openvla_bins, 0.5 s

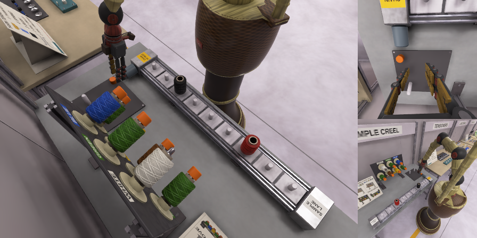R -282 -207 935, -17 58 80, 68 65 -33, 48. Base. Camera 820, -2 -50 -86

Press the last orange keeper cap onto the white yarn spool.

86 114 184 144 162 114 92 128 128 128
